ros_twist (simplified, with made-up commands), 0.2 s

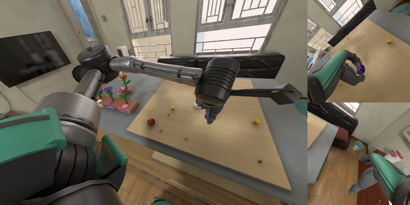R 482 -323 1134, 0 0 -100, 100 0 0, 96, tips 15 -12 123, 21 106 124, 4 106 125, -13 107 122, -28 104 102. L 454 129 921, 2 0 -100, -95 -32 -2, 33, tips 15 -22 124, 24 -71 125, 6 -70 125, -10 -41 62, -21 -40 56. Base. Head 45 30. Camera 165 64 1216, 48 61 -62, 69 -71 -16

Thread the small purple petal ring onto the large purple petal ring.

right_twist: {linear: {x: 0.000, y: 0.000, z: 0.000}, angular: {x: 0.00, y: 0.00, z: 0.00}}
right_gripper: {position: 0.096}
right_thumb: {thumb_x: 0.000, thumb_y: 0.000, thumb_z: 0.000}
right_index: {index_x: 0.000, index_y: 0.000, index_z: 0.000}
right_middle: {middle_x: 0.000, middle_y: 0.000, middle_z: 0.000}
right_ring: {ring_x: 0.000, ring_y: 0.000, ring_z: 0.000}
right_little: {little_x: 0.000, little_y: 0.000, little_z: 0.000}
left_twist: {linear: {x: 0.095, y: 0.215, z: 0.042}, angular: {x: 0.01, y: 0.00, z: -0.12}}
left_gripper: {position: 0.018}
left_thumb: {thumb_x: 0.009, thumb_y: 0.002, thumb_z: 0.003}
left_index: {index_x: 0.000, index_y: 0.000, index_z: 0.000}
left_middle: {middle_x: 0.000, middle_y: 0.000, middle_z: 0.000}
left_ring: {ring_x: 0.000, ring_y: 0.001, ring_z: -0.005}
left_little: {little_x: 0.000, little_y: 0.000, little_z: 0.000}
cmd_vel: {linear: {x: 0.000, y: 0.000}, angular: {z: 0.00}}
head: {pan: 0.00, tilt: 0.00}
